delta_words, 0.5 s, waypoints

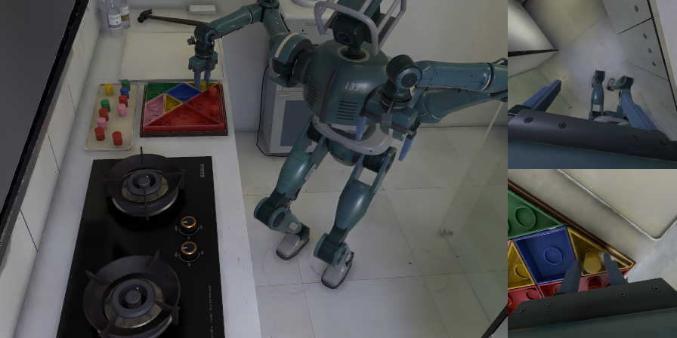R -141 967 1542, -7 100 6, 62 0 79, 41. L 363 727 911, 0 100 0, -79 0 62, 110. Base. Camera 1021, 4 67 74, 100 -6 0

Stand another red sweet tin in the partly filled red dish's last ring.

R left 69 up 33 near 26 cw 1 L right 0 B500500500
